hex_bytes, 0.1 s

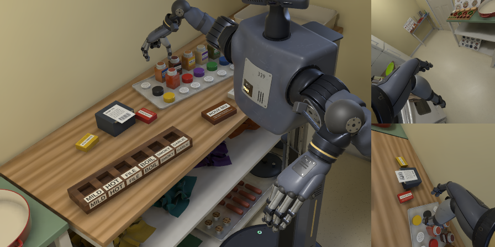R -173 982 1725, 0 100 0, -100 0 6, 71, tips 15 3 124, 24 89 126, 6 90 125, -10 40 67, -22 39 60. L 168 775 704, 0 100 0, 85 0 52, 96, tips 15 12 123, 21 -106 124, 4 -106 125, -13 -107 122, -28 -104 102. Base. Camera 1238, -4 61 79, 100 6 0

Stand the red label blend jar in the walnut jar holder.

6E379E8B38017FA6574737FA7DD7FF800800800800800800800800800800800800800800800800800800000800800800800800800800800800800800800800800800800800800
